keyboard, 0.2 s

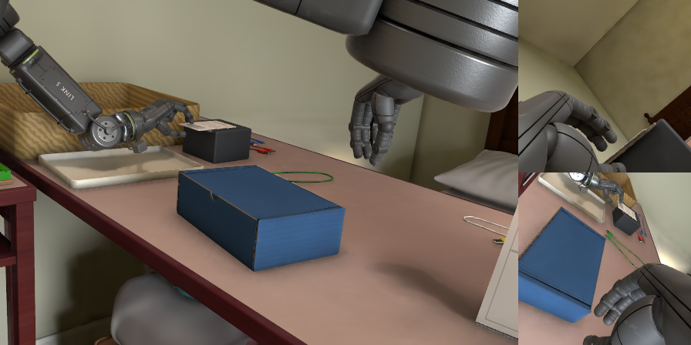R 152 148 666, 0 100 0, -32 0 95, 20, tips 13 23 105, 17 56 105, 3 56 106, -10 56 102, -23 58 92. L -142 246 1201, 63 47 62, -33 88 -33, 20, tips 13 -23 104, 19 -55 106, 5 -56 105, -8 -34 56, -18 -33 50. Base. Camera 1124, 3 27 96, 100 -10 0

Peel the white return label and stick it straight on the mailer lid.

L> d4 w5
